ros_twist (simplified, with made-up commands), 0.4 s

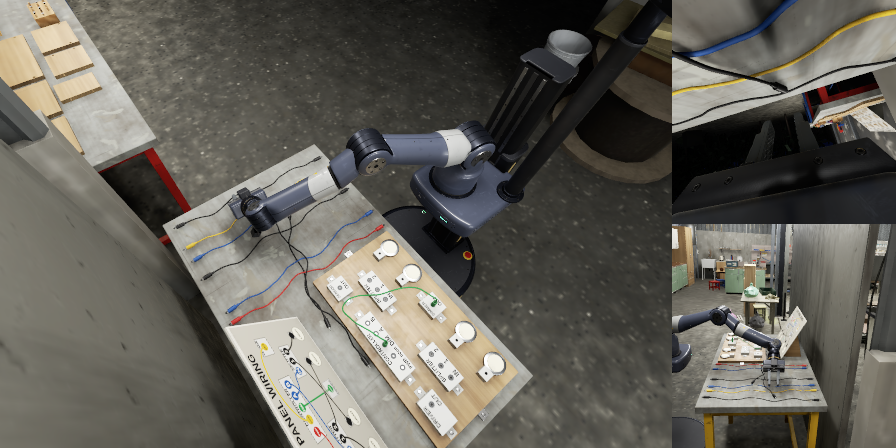R 686 -362 69, -4 -83 -56, 100 -5 0, 31. Base. Camera 841 326 1008, -32 -39 -87, -80 60 3

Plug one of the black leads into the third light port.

twist: {linear: {x: -0.124, y: 0.200, z: 0.015}, angular: {x: 0.01, y: -0.02, z: -0.55}}
gripper: {position: 0.031}
cmd_vel: {linear: {x: 0.000, y: 0.000}, angular: {z: 0.000}}
